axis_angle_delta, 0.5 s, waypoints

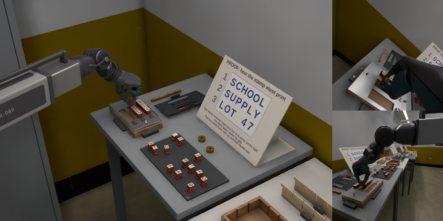R 662 306 74, 0 1 -100, 99 12 0, 0, tips 16 37 121, 16 63 122, 7 32 70, -8 28 64, -17 31 56. Base. Camera 237 -1026 963, 32 76 -56, 91 -41 -4

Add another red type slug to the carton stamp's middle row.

position: -0.1 -0.2 -1.0; rotation: 0.21 -0.96 0.19 1.7; thumb: 0.1 1.0 -0.4; index: 0.1 -1.1 -0.3; middle: 0.0 0.0 0.0; ring: 0.0 0.0 -0.1; little: 0.1 0.0 0.0
base: 0.0 0.0 0.0
